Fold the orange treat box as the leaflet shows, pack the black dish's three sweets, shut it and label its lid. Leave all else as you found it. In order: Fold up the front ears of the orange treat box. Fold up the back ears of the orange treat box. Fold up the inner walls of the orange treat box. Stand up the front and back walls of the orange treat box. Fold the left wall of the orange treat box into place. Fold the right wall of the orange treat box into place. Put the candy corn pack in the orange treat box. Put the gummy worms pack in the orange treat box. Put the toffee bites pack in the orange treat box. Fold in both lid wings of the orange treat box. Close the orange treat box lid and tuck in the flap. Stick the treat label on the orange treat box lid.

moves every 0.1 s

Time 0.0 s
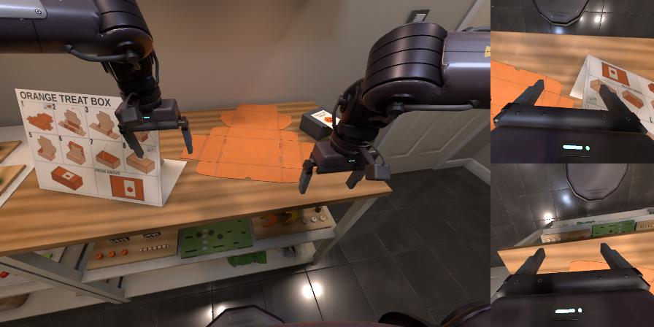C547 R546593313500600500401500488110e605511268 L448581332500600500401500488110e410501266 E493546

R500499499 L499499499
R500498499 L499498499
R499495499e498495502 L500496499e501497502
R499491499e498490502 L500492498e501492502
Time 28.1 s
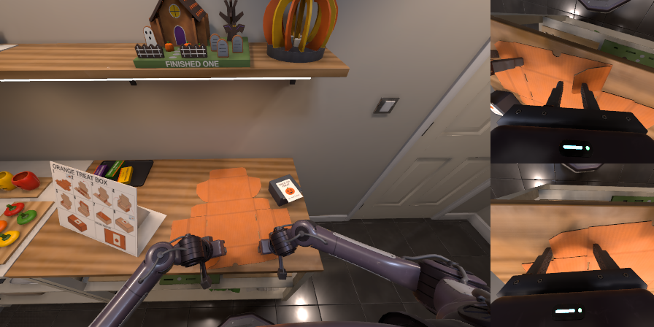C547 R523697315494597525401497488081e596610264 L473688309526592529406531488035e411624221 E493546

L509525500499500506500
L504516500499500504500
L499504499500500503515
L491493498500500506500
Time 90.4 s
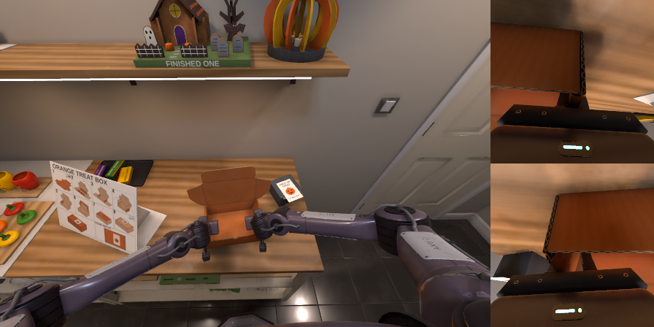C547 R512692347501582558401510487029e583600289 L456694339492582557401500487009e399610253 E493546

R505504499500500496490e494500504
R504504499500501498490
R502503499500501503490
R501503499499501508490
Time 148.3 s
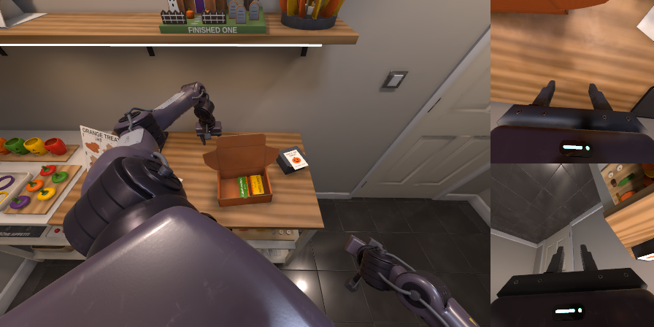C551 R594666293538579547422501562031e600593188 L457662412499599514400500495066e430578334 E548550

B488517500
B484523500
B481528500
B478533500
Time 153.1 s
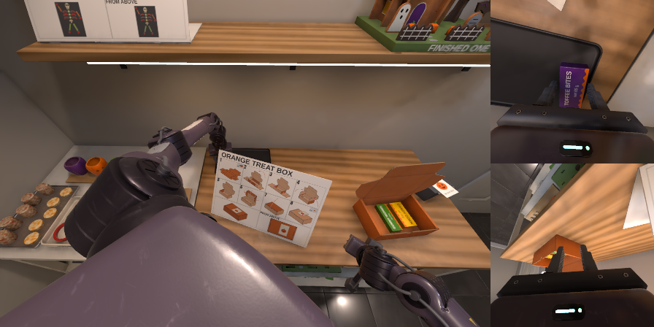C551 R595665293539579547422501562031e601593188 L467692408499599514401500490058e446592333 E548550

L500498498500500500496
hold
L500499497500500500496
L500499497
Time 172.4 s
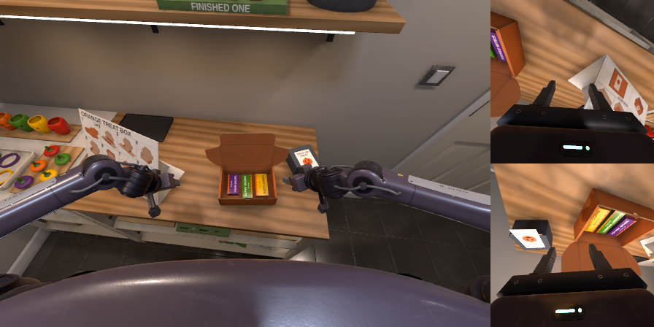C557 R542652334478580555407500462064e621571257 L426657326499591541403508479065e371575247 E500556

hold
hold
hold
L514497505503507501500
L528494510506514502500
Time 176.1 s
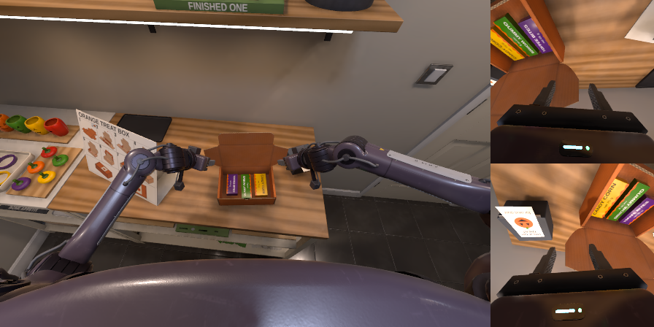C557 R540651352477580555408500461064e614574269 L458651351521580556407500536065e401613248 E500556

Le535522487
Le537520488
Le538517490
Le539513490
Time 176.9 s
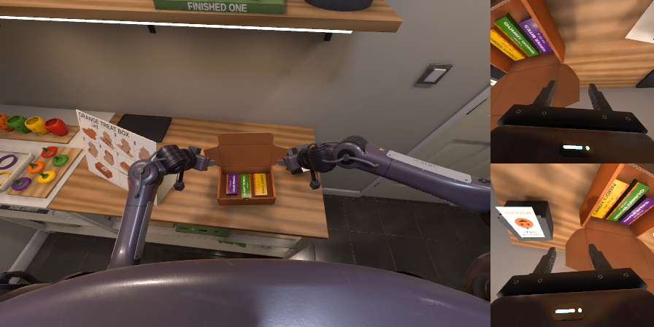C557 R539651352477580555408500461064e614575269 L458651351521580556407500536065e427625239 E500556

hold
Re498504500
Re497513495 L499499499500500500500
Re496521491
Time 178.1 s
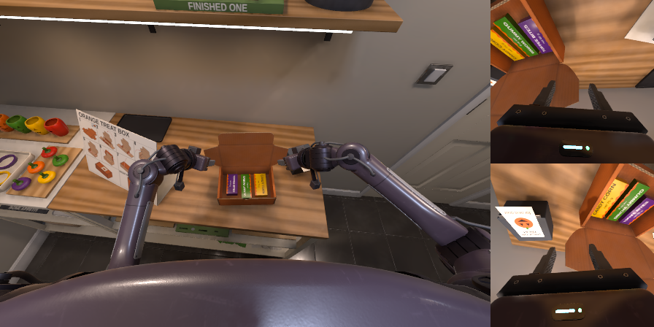C557 R539651352477580555408500461064e607598256 L458651351521580556407500536065e427625239 E500556

Re478527487
Re475527487
Re472527488
Re469526488
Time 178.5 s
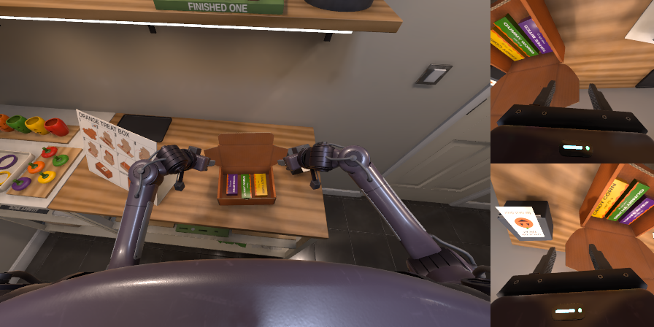C557 R539651352477580555408500461064e597610249 L458651351521580556407500536065e427625239 E500556

Re467524489
Re465522489
Re462520490
Re461517491
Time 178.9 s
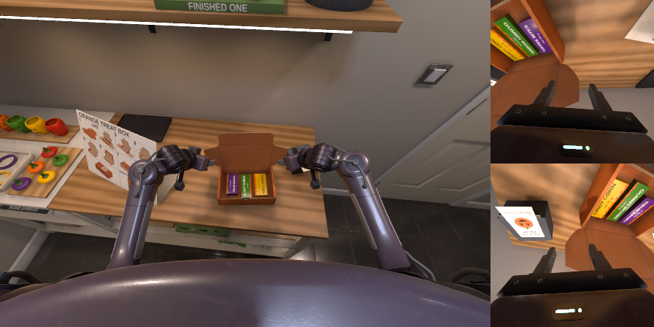C557 R539651352477580555408500461064e581620244 L458651351521580556407500536065e427625239 E500556

R500499500e460514493
Re470509496
hold
R500499499
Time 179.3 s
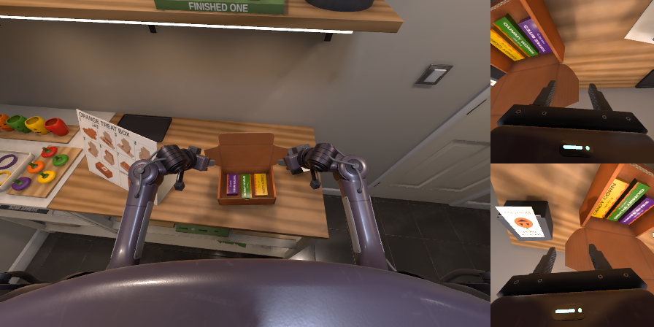C557 R540651352477580555408500461064e570624241 L458651351521580556407500536065e428625239 E500556

hold
hold
R491504514 L509505515
R481509528 L518510528
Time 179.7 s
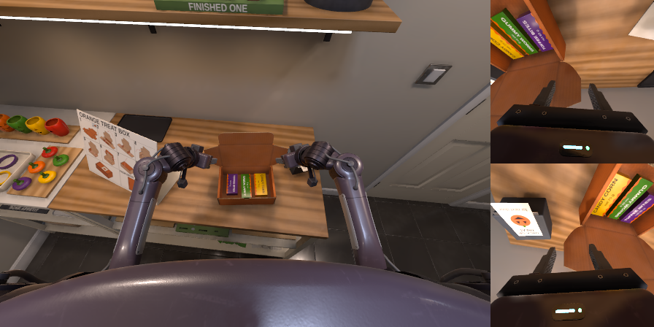C557 R537653357477580555408500461064e570624244 L461653356521580556407500536065e427624242 E500556

R480508522 L519508522
R485502508 L516503508500499500500
R491498497500502500500 L510498497500498500500
R497497493500505500500 L503497493500496500500
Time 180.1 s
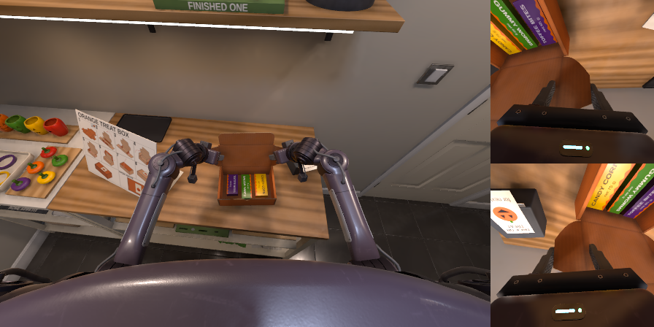C557 R532654360479581555407500464066e569623247 L466654359519581556406500534066e427623246 E500556

R497498494500508500500 L502498493501492500500
R497499496500511500500 L503499495501488500500
R497500496500514500500 L503500497500486500500
R497499496501515500500 L503499497500485499500
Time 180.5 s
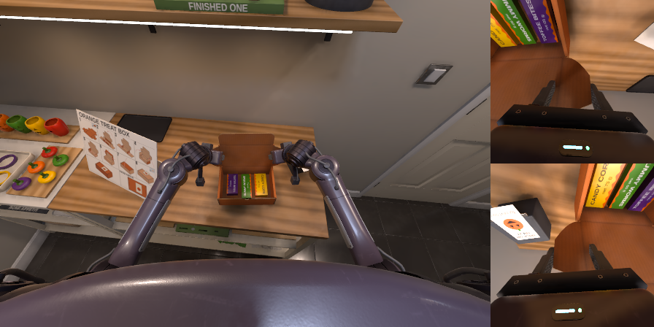C557 R532654359488581557402500479066e572623246 L466654358510581558402499518066e422623246 E500556

R496499495501515501500 L504499495500485499500
R495498492501514501500 L505498492500486500500
R493498488500509500500 L507499488500491500500
R491498485500503500494 L510499486501497500493
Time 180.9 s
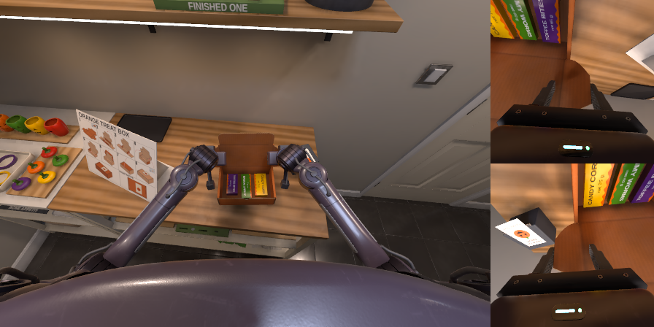C557 R531654355499581559400500499065e577621246 L467654354499581559400500498066e417620248 E500556

R490498485 L510499485
R491499486501500500483 L508499485500500500482
R493499488 L507499487
R494499490500499500469 L507499490500501500468
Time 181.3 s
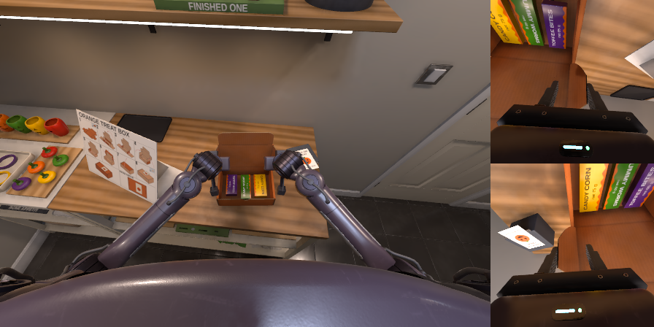C557 R528654351500580559400500499046e581620245 L470654350498581559400500498046e413619248 E500556

R493499492 L508499493
R493500494500500500482 L507500495500500500481
R495500497500502500500 L505500497500498500500
R496500499500504500487 L503500498500496500487
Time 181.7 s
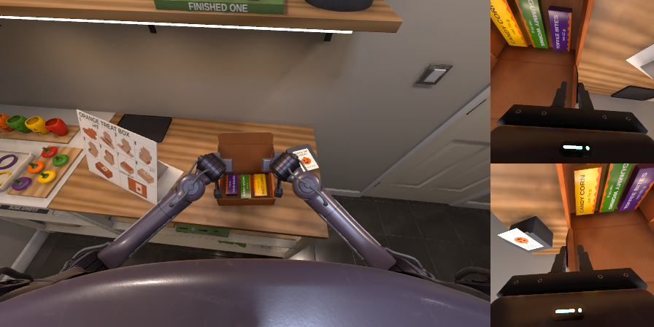C557 R525654349500581559400500501014e581619245 L473654348498581559400500496014e412619249 E500556

R498499499500505500500 L501500499500495500500
R499499499500504500500 L501500499500496500500
hold
hold
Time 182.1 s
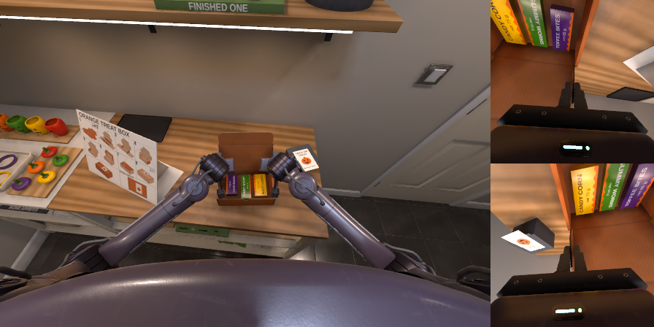C557 R525654349503581559400500505007e583618248 L473654348495581559400500492006e412617252 E500556

hold
R500499499500500500493 L500499499500500500494
hold
hold
L501499499
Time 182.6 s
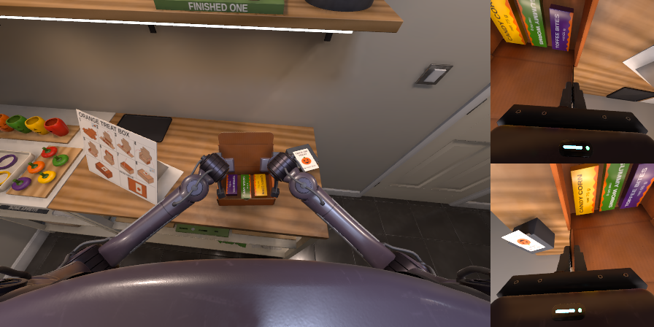C557 R525654349503581559400500505003e582618248 L473654348494581559400499491002e412617252 E500556

hold
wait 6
R500499498
R499498498
R499498498
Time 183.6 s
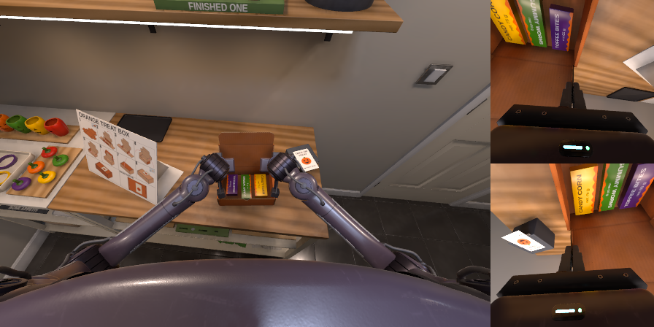C557 R525654348503581559400500505002e583618248 L473654348495581559400499491002e412617252 E500556

hold
hold
R498501494508500501500 L502502495508500500500
R497504490515500501500e540473517 L503505490515500500500e465473522
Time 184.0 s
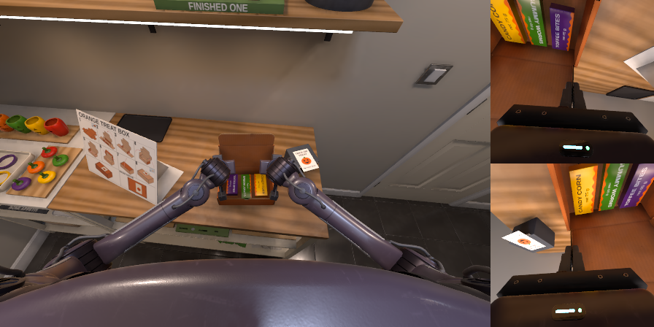C557 R525655347504576565400500506002e587616249 L474655347494576565400500491002e408615254 E500556

R498507487518499501500e533473520 L502508487518501500500e472472526
R499509486518499501500e517482518 L501510486518501500500
R499511486518499501500e503492513 L500512486518501500500
R499511487518499501500e494502506 L499512487518501501500
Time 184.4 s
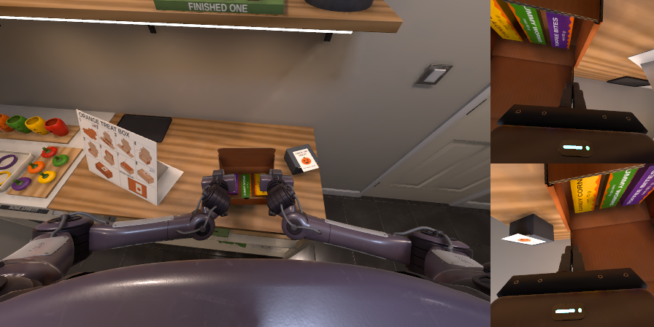C557 R525659342503556583400497506002e596608257 L474660342495556583400503492002e401606266 E500556

R499512488518499500500e488509499 L500513488518500501500
R499513488518500500500e485513495 L500514489518500501500
R500513490517500501500 L500514490518500501500e521520485
R499512491517499501500 L500513491517500501500e521521479
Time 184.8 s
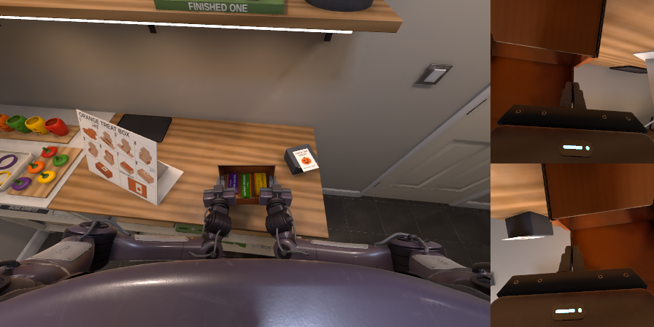C557 R525665339503531595400496505002e589613256 L474665338494531595400504493002e410612264 E500556

R499508493511499500500e486511490 L500509493511500501500e515514485
R499503496504500500500
hold
L500500499500500500500
hold
R499499498500499500518
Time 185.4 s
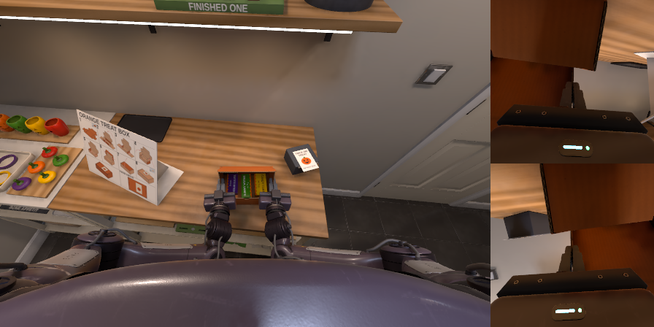C557 R525666338503524597400496504002e586616253 L474667337494524597400505493002e414615261 E500556

hold
hold
R500500499
R501499498500500500538
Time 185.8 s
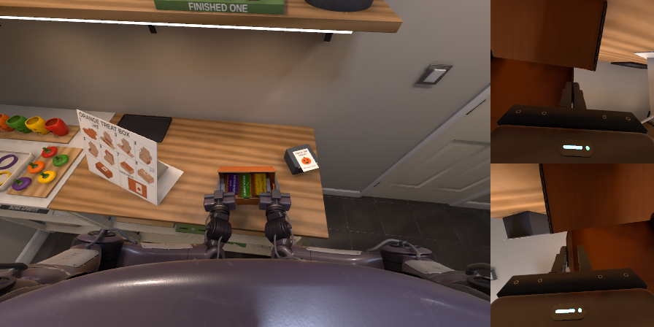C557 R525666337502525597400496504020e586615253 L474667337495524597400505493002e414615261 E500556

R501494482e504503485
R502488463e508505467
R506485467499495496500e520496466
R511483485497490491500e532483482
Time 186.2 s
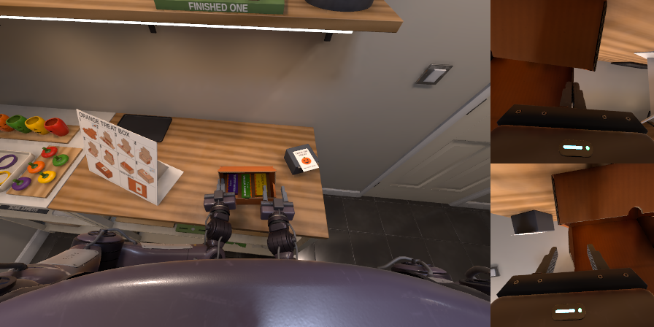C557 R526662327500526597400498501058e591616243 L474667337495524597400505493002e414615261 E500556

R515482498496487489500
R516481501496486489500
R516482501496486488500
R516481500496486488500
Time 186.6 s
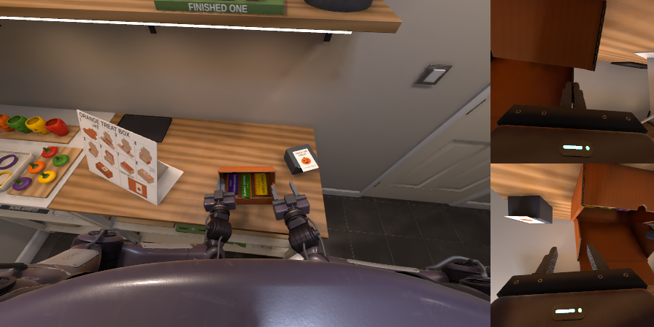C557 R532655326486533593403515480058e607602243 L473667337495524597400505493002e413615261 E500556

R514481500496486488500
R511481501496486489500
R508481503496486489500
R506480504496486488500
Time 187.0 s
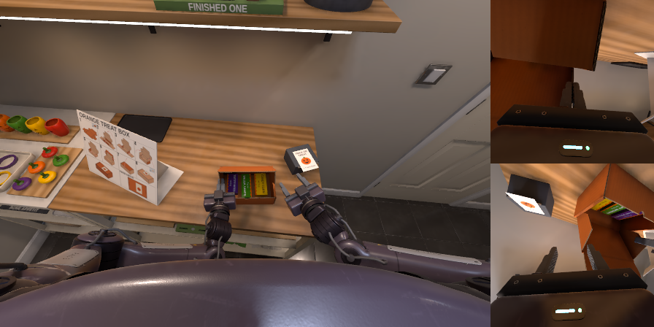C557 R537648327475541588412528462058e620584243 L473667337495524597400505493002e413615261 E500556

R502480505496486488500
R499479506496486489500
R495478508495486489500
R493478509495486488500
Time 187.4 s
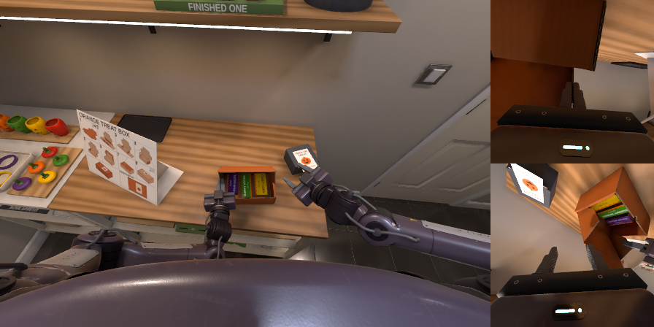C557 R538637331465553577430540441058e625570244 L473667337494524597400505493002e413615261 E500556

R490479509496486488500
R488481508495486488500
R486484507495486488500
R483487507495486488500
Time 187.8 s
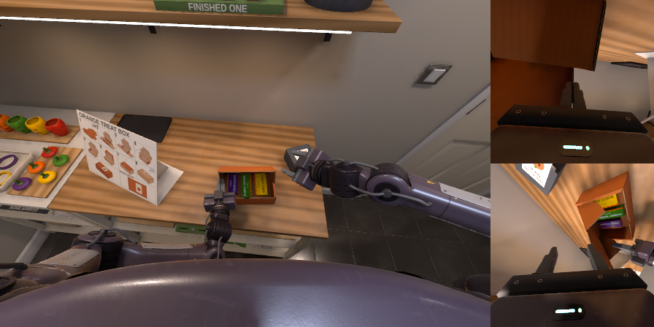C557 R533629335461565565452546425058e624567249 L473667337494524597400505493002e413615261 E500556

R473492507495486488500
R461496507495486487500
R452502505496487487500e461520561
R448507503496487488500
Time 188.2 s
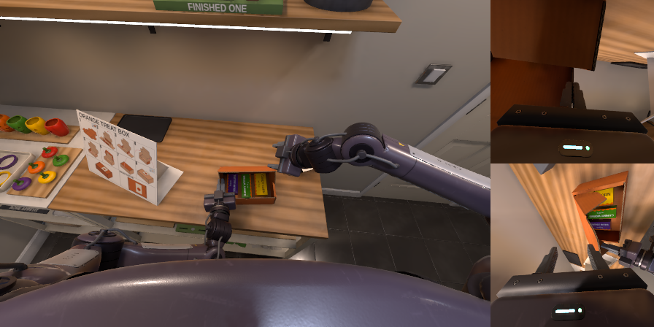C557 R518627338461576553477547415058e613576270 L473667337494524597400505493002e413615260 E500556

R448509502496487488500
R450509501495487489500e446502550
R466505500497491492500e463496533
Re485498512
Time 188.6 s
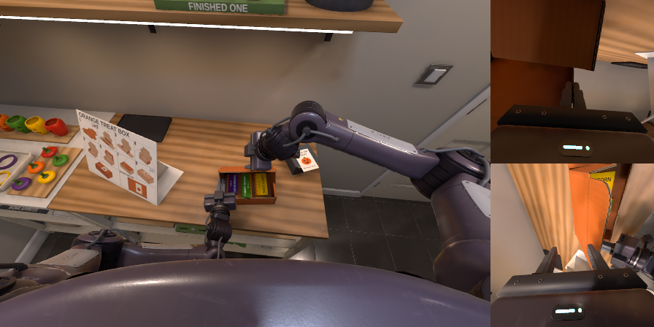C557 R499631339466584541500544410058e594577289 L474667336495524597400505493002e414615260 E500556

R500500497
hold
hold
hold
